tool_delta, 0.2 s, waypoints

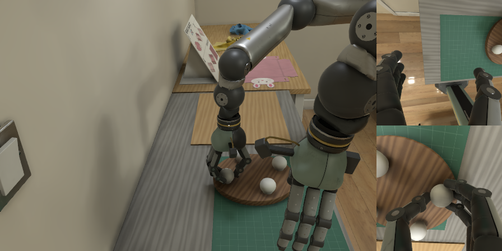R 72 569 812, -3 100 -1, -99 -3 -10, 34, tips 0 -22 143, 23 16 145, 0 30 147, -23 16 144. L 153 403 465, -18 97 17, 19 -13 97, 126, tips 0 73 145, 23 -71 147, 0 -71 147, -23 -71 147. Base. Camera 617, -3 45 89, 100 7 0

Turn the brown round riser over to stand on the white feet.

R499498483491502500485t500523490i500492497m500476493r500493497 L518538524475493509484t500490500i500510500m500510500r500510500 B500500500
